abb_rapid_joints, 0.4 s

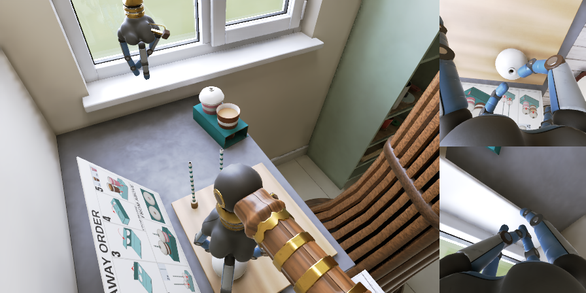R joints 40 96 -108 65 103 -76 9, 843 -376 1070, 0 0 -100, 97 24 0, 0, tips 0 27 160, 32 5 189, -1 35 190, -32 3 189. L joints 58 70 -104 115 66 -86 48, 582 239 926, 0 0 -100, -98 20 0, 35, tips 0 28 163, 146 0 158, 0 -27 162, -146 0 158. Torso joints 434. Base. Camera 630 488 1585, -4 -67 -74, -100 5 1
T_ROB_R: MoveAbsJ [39.8,95.7,-107.6,65.2,102.6,-76.3,9.1], vmax, fine, tool0;
T_ROB_R: g_MoveTo 0.0;
T_ROB_R: Set_thumb [0.0,27.4,160.5];
T_ROB_R: Set_index [31.8,5.1,189.0];
T_ROB_R: Set_middle [-1.0,35.5,189.9];
T_ROB_R: Set_ring [-32.1,3.3,189.4];
T_ROB_L: MoveAbsJ [57.9,70.5,-103.6,114.6,66.2,-86.4,48.3], vmax, fine, tool0;
T_ROB_L: g_MoveTo 35.3;
T_ROB_L: Set_thumb [0.0,27.8,162.7];
T_ROB_L: Set_index [145.9,0.0,157.6];
T_ROB_L: Set_middle [-0.1,-27.2,162.4];
T_ROB_L: Set_ring [-145.6,0.0,157.7];
Set_torso [434.3];
Set_base [0.0,0.0,0.0];

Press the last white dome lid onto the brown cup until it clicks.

T_ROB_R: Set_thumb [0.0,28.5,159.5];
T_ROB_R: Set_index [31.9,5.1,189.0];
T_ROB_R: Set_middle [-1.0,33.3,189.0];
T_ROB_R: Set_ring [-31.7,3.5,190.0];
T_ROB_L: MoveAbsJ [57.8,70.4,-103.7,114.5,66.1,-86.4,48.3], vmax, fine, tool0;
T_ROB_L: g_MoveTo 35.4;
T_ROB_L: Set_thumb [0.0,27.2,162.2];
T_ROB_L: Set_index [145.6,0.0,157.9];
T_ROB_L: Set_middle [-0.1,-27.4,162.6];
T_ROB_L: Set_ring [-145.7,0.0,157.7];
